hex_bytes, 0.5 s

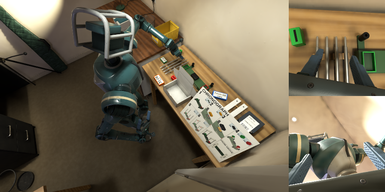R -116 896 323, 23 -82 53, 46 57 69, 110. L 207 971 921, 52 84 13, 27 -2 -96, 57. Base. Camera 1896, -12 87 47, 99 13 0

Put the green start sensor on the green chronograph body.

8008008008008008000007DF4D17FE9F069F4447AE800800800
